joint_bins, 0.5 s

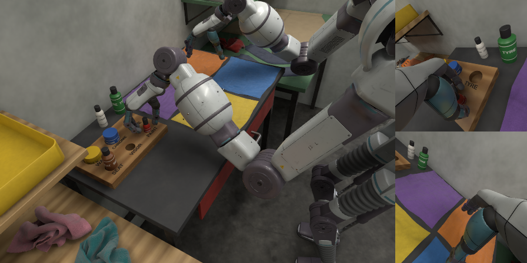R joints 43 26 -9 126 22 -103 22, 644 -241 970, 0 0 -100, 100 0 0, 119, tips 21 -14 152, 30 130 154, 6 130 155. L joints 51 6 -21 104 -17 -109 52, 750 150 906, 0 0 -100, -75 -66 -1, 42, tips 21 -27 154, 30 -89 154, 6 -89 154. Torso joints 482. Base. Camera 306 802 1560, 26 -68 -68, -95 -30 -7

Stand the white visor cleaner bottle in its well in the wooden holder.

128 128 128 128 128 128 128 255 128 128 128 128 128 128 128 128 128 135 127 129 132 128 118 122 103 128 129 128 128 127 128 128 127 128 128 128 128 128
